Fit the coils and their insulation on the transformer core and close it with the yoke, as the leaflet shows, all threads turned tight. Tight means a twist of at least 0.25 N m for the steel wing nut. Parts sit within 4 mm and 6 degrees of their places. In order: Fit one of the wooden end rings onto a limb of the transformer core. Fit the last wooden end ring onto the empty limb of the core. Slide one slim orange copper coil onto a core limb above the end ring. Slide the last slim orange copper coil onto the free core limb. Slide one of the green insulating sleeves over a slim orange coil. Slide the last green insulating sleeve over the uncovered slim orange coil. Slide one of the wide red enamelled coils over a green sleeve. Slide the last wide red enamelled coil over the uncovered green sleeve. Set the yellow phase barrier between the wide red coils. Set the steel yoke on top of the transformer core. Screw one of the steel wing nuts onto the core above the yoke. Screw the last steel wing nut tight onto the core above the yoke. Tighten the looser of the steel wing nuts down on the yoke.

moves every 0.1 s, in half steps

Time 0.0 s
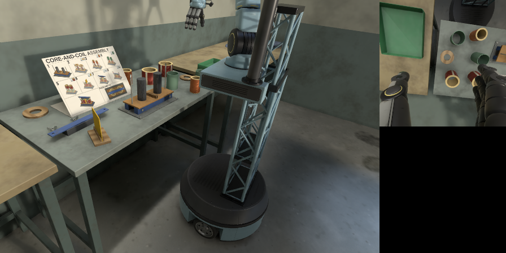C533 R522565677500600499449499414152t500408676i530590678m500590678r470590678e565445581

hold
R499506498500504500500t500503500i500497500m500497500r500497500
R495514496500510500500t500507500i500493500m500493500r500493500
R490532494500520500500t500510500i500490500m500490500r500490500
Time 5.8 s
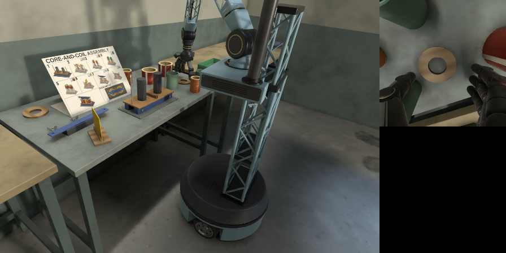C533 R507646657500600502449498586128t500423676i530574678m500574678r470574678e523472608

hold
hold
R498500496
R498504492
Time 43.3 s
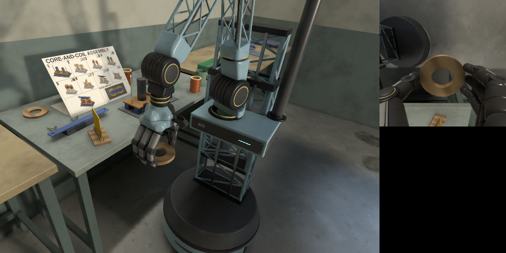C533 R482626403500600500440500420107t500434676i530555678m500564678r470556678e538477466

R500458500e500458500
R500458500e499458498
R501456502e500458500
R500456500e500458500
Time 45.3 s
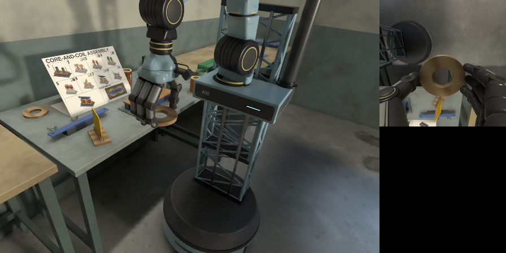C533 R482590403500600500440500420107t500434676i530555678m500564678r470556678e537438465

hold
hold
B500500498
B500500493
B500500484
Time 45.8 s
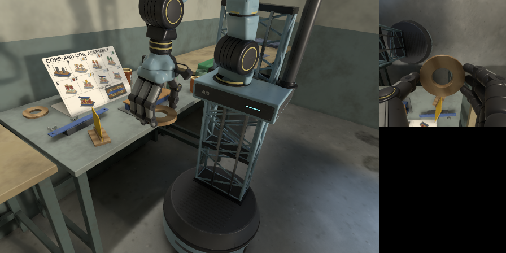C533 R481590404500600500439500421107t500434676i530555678m500564678r470556678e537438465

B500500475
B500500467
R498498501 B500500460
B500500453
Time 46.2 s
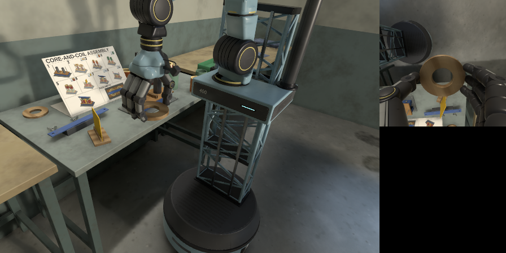C533 R473590411500600500432500427107t500434676i530555678m500564678r470556678e534438467

R498500501 B500500446
B500500440
B500500434
B500500430
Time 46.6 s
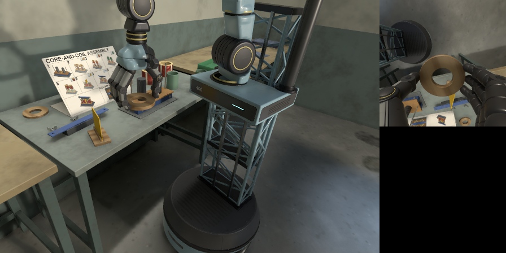C533 R461590428500600500420500440107t500434676i530555678m500564678r470556678e530438472

B500500426
B500500424
R499498503 B500500422
B500500421
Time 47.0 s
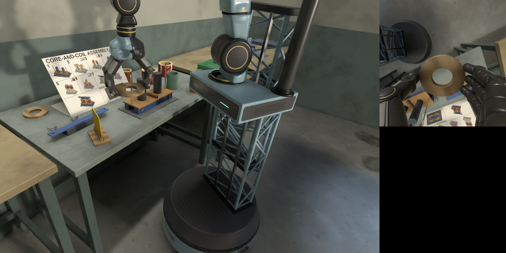C533 R449590452500600500409500459107t500434676i530555678m500564678r470556678e527438479

B500500420
B500500421
B500500423
B500500426
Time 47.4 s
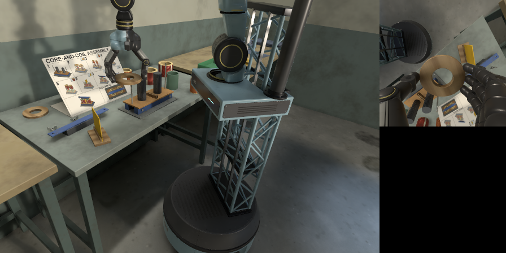C533 R443590479500600500402500481107t500434676i530555678m500564678r470556678e525438487

B500500429
B500500433
B500500438
R501500497 B500500445
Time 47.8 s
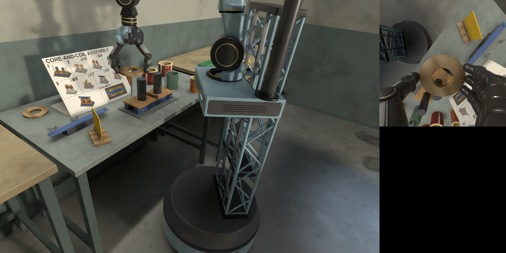C533 R442590502500600500400500501107t500434676i530555678m500564678r470556678e525438495

B500500451
B500500458
B500500465
B500500474
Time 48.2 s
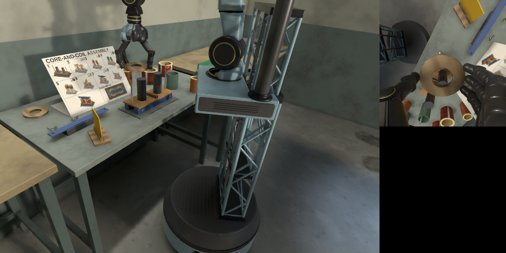C533 R445590517500600500401500514107t500434676i530555678m500564678r470556678e525438499

B500500482
R499498498 B500500490
hold
hold
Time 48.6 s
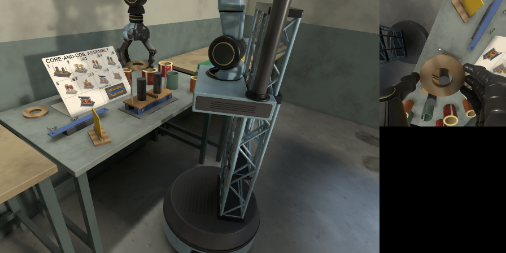C533 R446590521500600500402500518107t500434676i530555678m500564678r470556678e526438500

hold
R500502509
R500506518
R501512533501500502500
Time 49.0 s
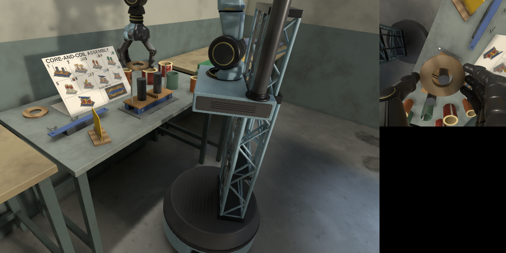C533 R446591524500600500402500517107t500434676i530555678m500564678r470556678e525438501

R503518546
R503528555499498503500
R502536557499498503500
R501544551501500502500
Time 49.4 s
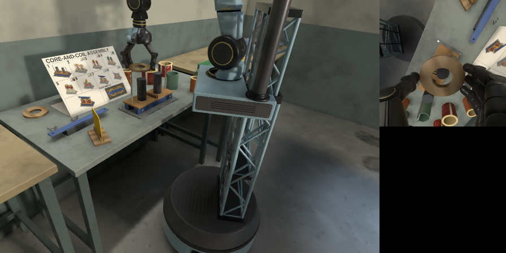C533 R446597535498600500401498517107t500434676i530555678m500564678r470556678e520440506

R502546539
R502542526
R502536517
R502524508
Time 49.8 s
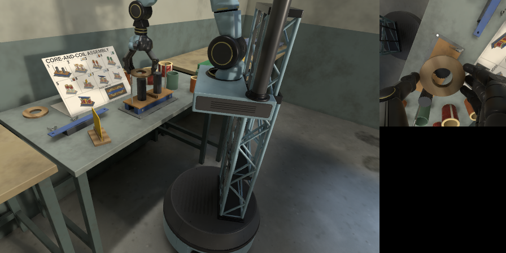C533 R447606540498600500401498517107t500434676i530555678m500564678r470556678e512443512

R501514502
hold
R500502500
R500500500
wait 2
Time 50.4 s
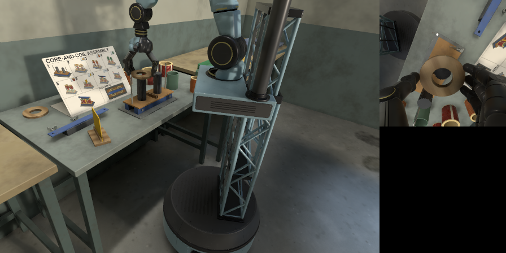C533 R447607540498600500401498517107t500434676i530555678m500564678r470556678e510443513

R500502500
R499504498
R499510498
R499516498
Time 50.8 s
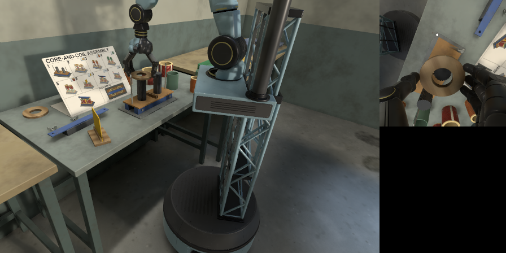C533 R447609540498600500401498517107t500434676i530555678m500564678r470556678e509444513

R499524498
R500530500
R500538500
R500546500
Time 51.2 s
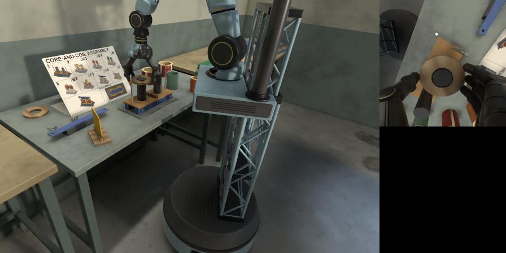C533 R446615540498600500401498517107t500434676i530555678m500564678r470556678e503446516

R500554500
R500560500
R500564500
R500564500
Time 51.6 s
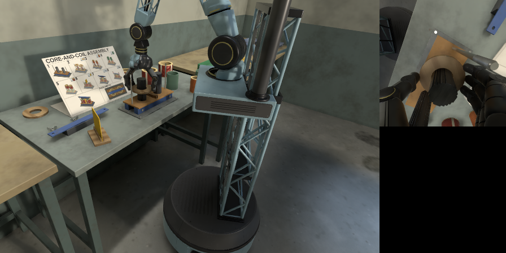C533 R446630540498600500401498517107t500434676i530555678m500564678r470556678e492452521

R500560500
R500554500
R500544500
R500534500
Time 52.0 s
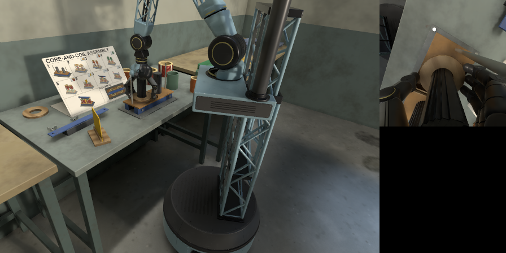C533 R446641540498600500401498517107t500434676i530555678m500564678r470556678e481460526

R502520499
R502510499
hold
hold
Rt500510501
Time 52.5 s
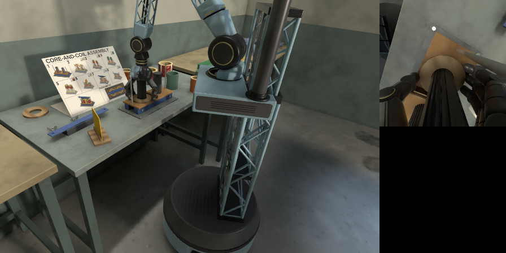C533 R446642540499600500401499517107t500434675i530555678m500564678r470556678e478461527

Rt500504503i500499502m500498502r500499502
Rt500494504i500510503m500504502r500510503
Rt500480502i500527502m500518501r500527502
Rt500478500i500532500m500520500r500530499
Rt500480498i500523498m500516499r500520498
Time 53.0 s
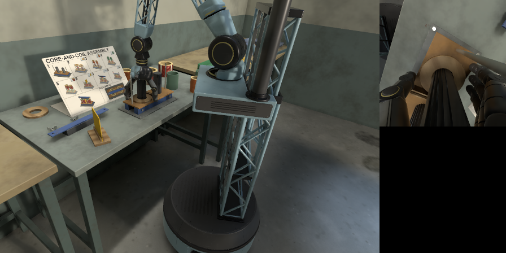C533 R447642540498600500401498517137t500418678i530577681m500579680r470579681e479461527

Rt500491498r500511497
Rt500495499i500506498m500506499r500506499
R500500500t500496499m500507498r500504499
R500498500t500499499i500500499m500504498r500499499
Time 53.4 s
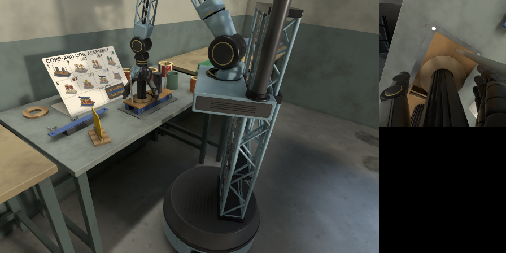C533 R446643540498600500401498517152t500408677i530589678m500589679r470591678e478462527

R500490500t500505500i500494500m500501500r500493500
R500478500t500509500i500490500r500491500
R502458499t500510499i500490500r500490500
R502440499t500509499i500496500m500499500r500491500
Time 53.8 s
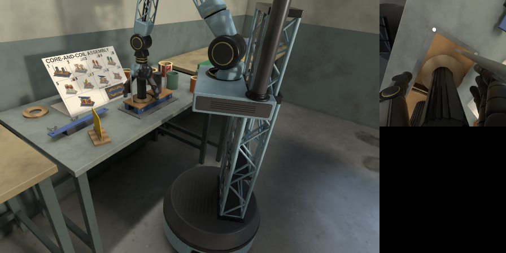C533 R446638540498600500401498517152t500416677i530580678m500591678r470581678e482458525

R500424500t500507499i500496500r500496500
R500414500t500501500i500501500r500501500
R500410500t500498501i500497500m500497500r500499500
R500410500t500496500i500500499m500499500r500499500
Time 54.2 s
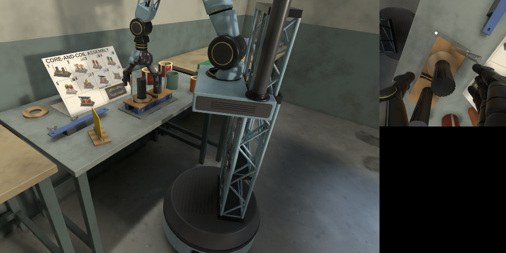C533 R447620540498600501401498517146t500420676i530577678m500589678r470577678e499448518

R498410501t500501500i500497500m500496500r500497500
R496410500t500503500m500494500
R485410497499502498500t500504499m500491499
R469412491499504498500i500499500m500490500
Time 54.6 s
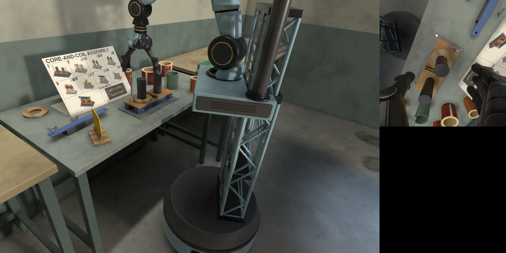C533 R445601540498600501402498517137t500422677i530575678m500581679r470574678e515442510

R445420485499506498500t500499500m500502500
R424428483500506500500t500503501i500497500m500502501r500497500
R406438479500508500500t500501500i500500499m500497500r500500499
R394448473500508500500t500502500i500499500m500498500r500501500
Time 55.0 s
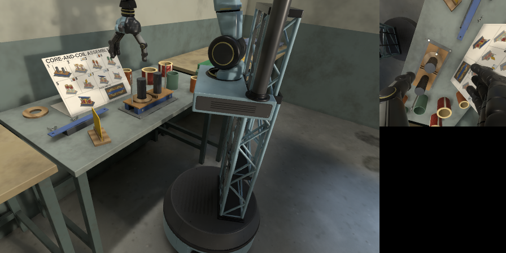C533 R430585536498600501402498522134t500423677i530573678m500580679r470573678e516441506

R386458471500508500500t500505501i500498501m500496500r500498501
R384466472500508500500t500500499i500501500m500501499r500501500
R384472472498508501500m500497499
R384476472498508501500t500501500i500501500m500501500r500500499
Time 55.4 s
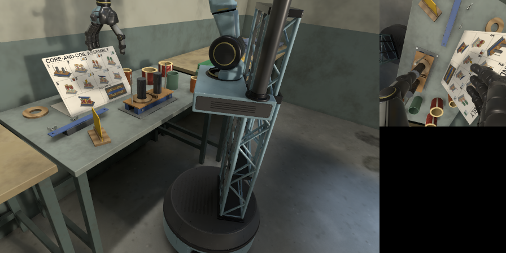C533 R406577530499600501404499528128t500425676i530573678m500577678r470574678e503445508

R382480471499508503500t500498500i500501500m500498500r500501500
R380484472501508502500t500499500i500501500
R382488471501508502500r500501500
R382492471499510503500
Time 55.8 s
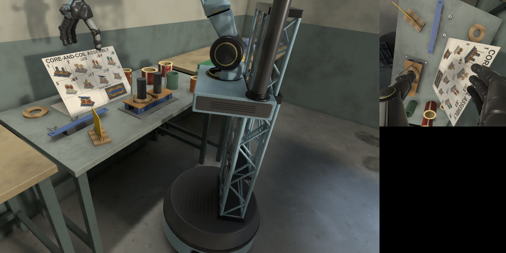C533 R381573524499600501406499534128t500424676i530574678m500575678r470575678e485453508

R382498471499510503500
R382504471499508503500
R381512469501508502500e410568499
R383520470501508502500
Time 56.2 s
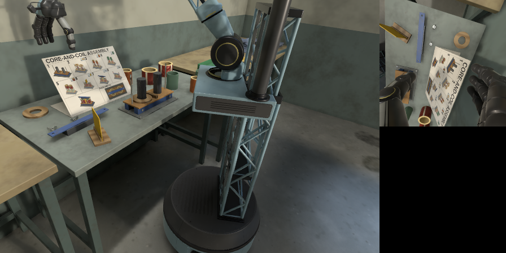C533 R355574518499600501408499540128t500424676i530574678m500575678r470574678e466466508

R387530472499508503500
R392538474499508503500
R403550478499508503500
R410560478501506502500
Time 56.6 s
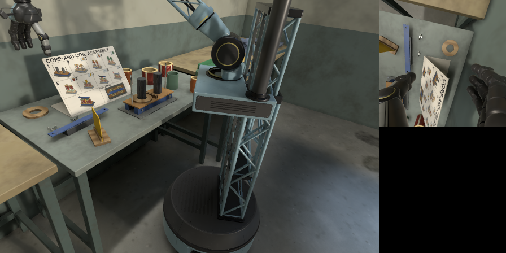C533 R333581512500600501411499546128t500424676i530574678m500575678r470574678e446486506

R423576481501506502500
R433590483500508504500
R450600490500508504500
R465600493499506503500
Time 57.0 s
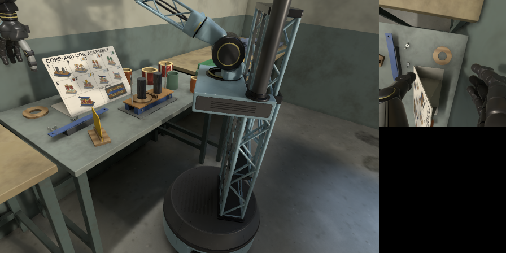C533 R319599509499600501414499551128t500424676i530574678m500575678r470574678e433507503

R480594497501504502500
R491586500501504502500
R498576501
R498570501
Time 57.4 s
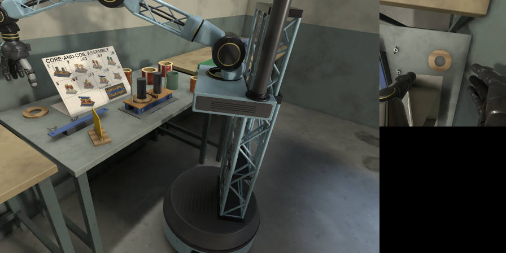C533 R316618508499600501415498553128t500424676i530574678m500575678r470574678e428518502

R500568500
R500568500
R500568500
R498568501
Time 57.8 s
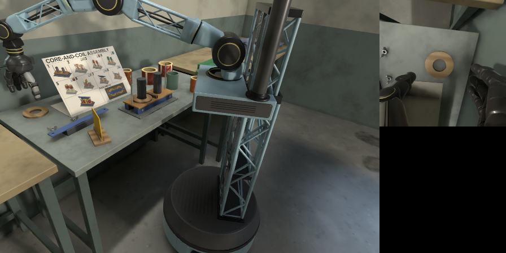C533 R316631508499600501415498553128t500424676i530574678m500575678r470574678e426525502

R501562502
R500554500
R500540500
R500524500
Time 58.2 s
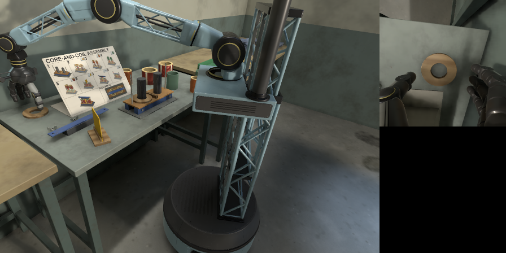C533 R316645508499600501415498553128t500424676i530574678m500575678r470574678e424532502

R501510502
R501504502
R500502500
hold
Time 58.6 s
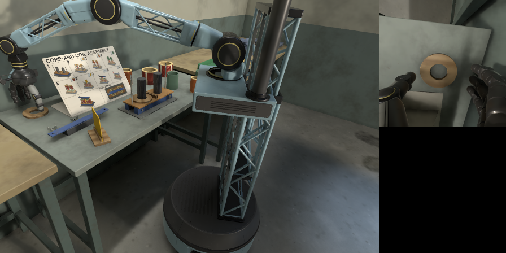C533 R316646508498600501415498553128t500424676i530574678m500575678r470574678e424532502

hold
R504502498
R506506499
R508512498
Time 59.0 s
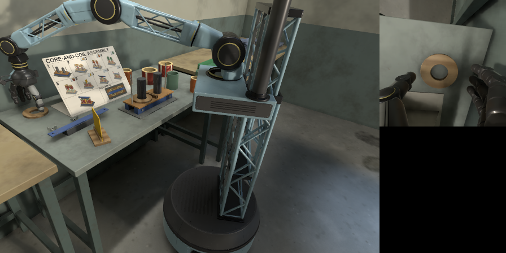C533 R316647508498600501415498553128t500424676i530574678m500575678r470574678e424532502

R510518497
R512526496500498500500
R510530497
R506530499
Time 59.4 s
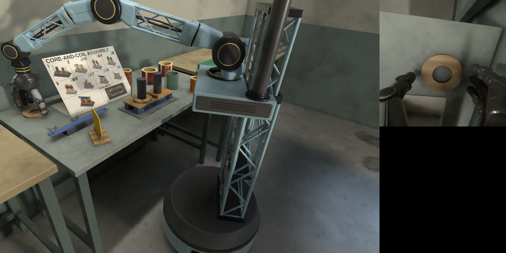C533 R318652507498600501415498552128t500424676i530574678m500575678r470574678e424532502

R500526500
R500516500
R500508500
hold
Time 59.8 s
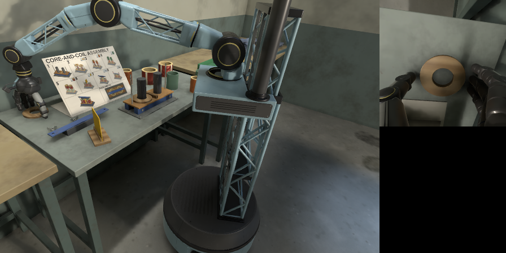C533 R318655507499600501415498552128t500424676i530574678m500575678r470574678e423535502

hold
Rt500503500i500497500m500497500r500497500
Rt500507500i500493500m500494500r500493500
Rt500510500i500490500m500491500r500490500
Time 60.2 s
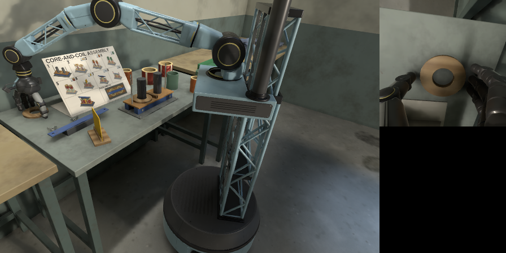C533 R318656507499600501415499552125t500424676i530572678m500572678r470572678e423535502

Rt500512500i500489500m500489500r500489500
Ri500489500m500488500r500489500
Rt500509500i500495500m500489500r500495500
Rt500506501i500495500m500500499r500495500
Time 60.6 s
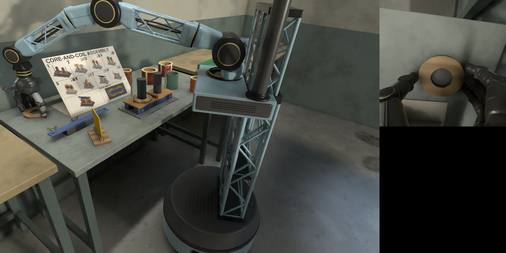C533 R319656507499600501415499552107t500431675i530560678m500562678r470560678e423535502

Rt500499501i500499500m500499500r500499500
Rt500503501i500498500m500497500r500497500
Rt500506501i500497500m500493501r500496500
R500500500t500508501i500496500
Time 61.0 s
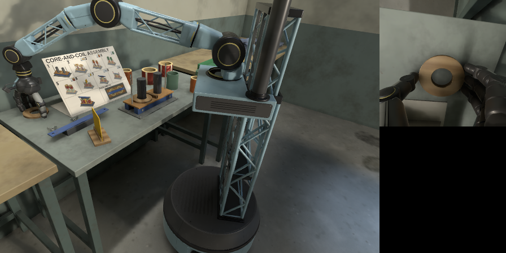C533 R318656507499600501415499552107t500432676i530558678m500562678r470557678e423535502

R500494500t500512501i500492500m500489500r500493500
R500482500t500512500r500493500
R500468500t500512500m500488500r500493500
R500456500
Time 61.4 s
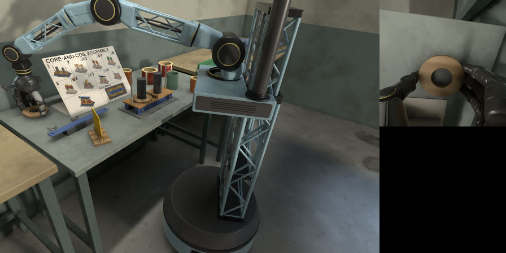C533 R318654507499600501415498552105t500433676i530554678m500561678r470555678e424532502

R500448500
R500444500
R500442500
R503444501
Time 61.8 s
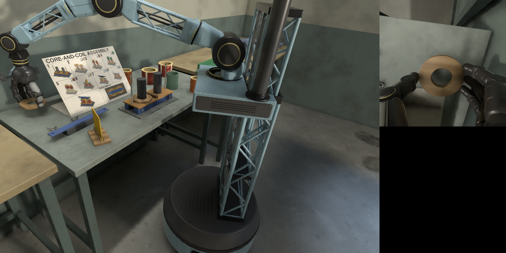C533 R318641507498600501415498552105t500433676i530554678m500561678r470555678e426525502

R501444502
R500444500
R500444500
R500444500
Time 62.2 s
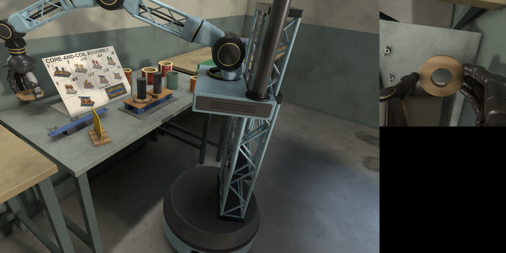C533 R318629507498600501415498552105t500433676i530554678m500561678r470555678e428518502

R500444500
R500444500
R502444499
R502442499
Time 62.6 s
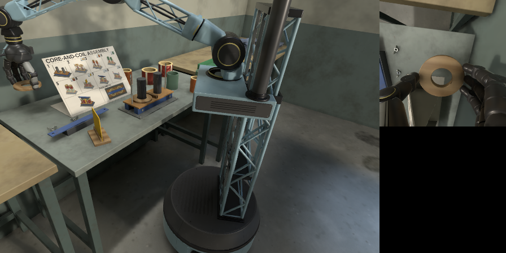C533 R318617507498600501415498552105t500433676i530554678m500561678r470555678e430513502

R500444500
R500446500
R500444500
R503442501
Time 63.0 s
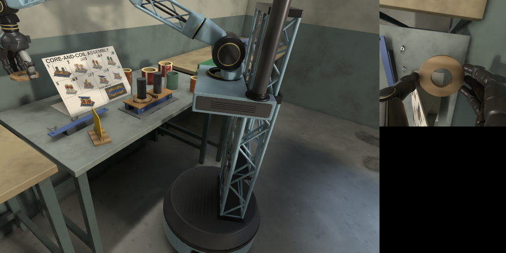C533 R318605507498600501415498552105t500433676i530554678m500561678r470555678e432508501

R501444502
R506440504499502498500e512480510
R514434506
R532428515500504500500
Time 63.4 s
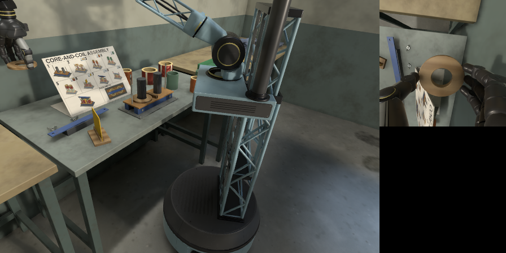C533 R320593508499600501415498553105t500433676i530554678m500561678r470555678e435503503

R556428521500508500500
R578436530500510500500e567402522
R592450538500508500500e577400528
R603464544499508498500
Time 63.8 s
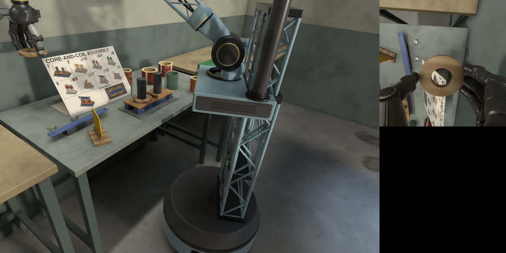C533 R334580514498600501419497558105t500433676i530554678m500561678r470555678e449483506

R610476543499510498500
R613486545499512498500
R615492549499510498500
R617498548499510498500
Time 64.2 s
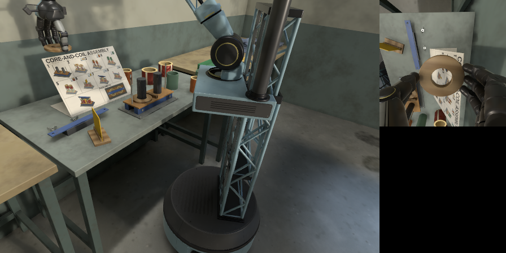C533 R358576523498600501423498564105t500433676i530554678m500561678r470555678e468465509

R617502548501510497500
R616506546501510497500
R615508549499510498500
R615510549499510498500
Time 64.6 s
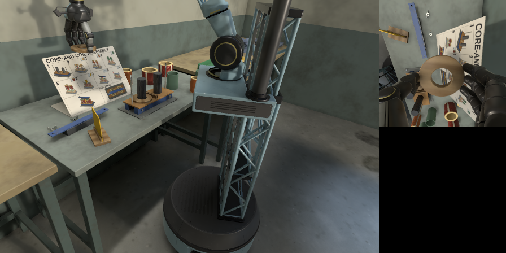C533 R383577533498600501428498569105t500433676i530554678m500561678r470555678e485453510

R614514547501510497500
R614518547501512497500
R614518547499510498500
R614520547499510498500
